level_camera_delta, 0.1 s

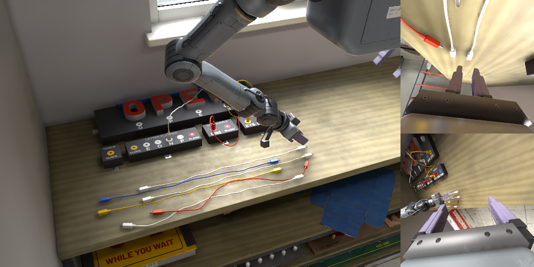R 636 658 1193, -53 85 -5, 84 53 12, 94. L 352 875 1084, 68 70 24, -34 0 94, 25. Base. Camera 897, 0 62 79, 100 0 0

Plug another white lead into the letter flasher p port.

R500500500 L499500500500500500500
